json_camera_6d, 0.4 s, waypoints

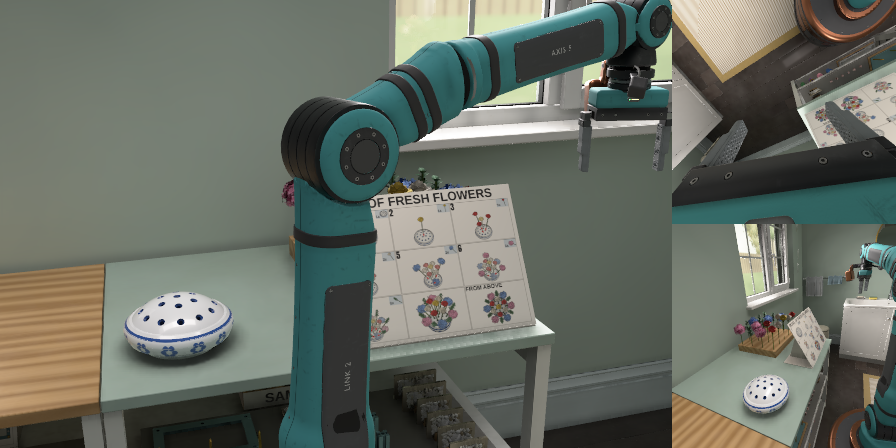R 463 -99 1198, 1 95 30, -100 1 0, 110. Base. Camera 1423, -1 -95 -30
{"arm": {"position": [0.463, -0.099, 1.198], "rotation": [0.000, 0.301, -0.954, -1.000, 0.013, 0.004], "gripper": 0.110}, "base": [0.000, 0.000, 0.000]}

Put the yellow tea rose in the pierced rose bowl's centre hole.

{"arm": {"position": [0.463, -0.099, 1.198], "rotation": [0.000, 0.300, -0.954, -1.000, 0.013, 0.004], "gripper": 0.110}, "base": [0.055, -0.083, 0.001]}
